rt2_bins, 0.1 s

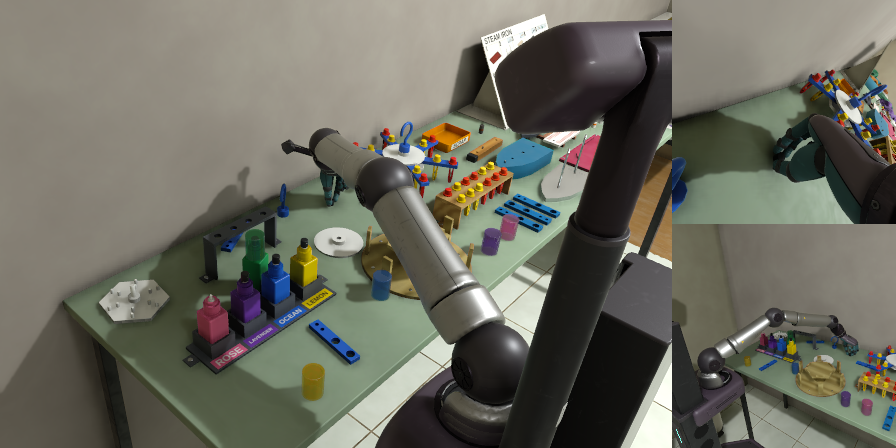R 723 -383 19, 0 0 -100, 41 -91 0, 8, tips 15 35 126, 25 56 127, 6 59 126, -10 40 66, -21 39 60. Base. Camera -188 667 880, 54 -63 -56, -74 -67 5

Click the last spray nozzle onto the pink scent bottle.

0 128 128 128 128 128 128 255 128 132 127 127 127 127 128 126 127 128 128 127 128 128 126 128 128 128
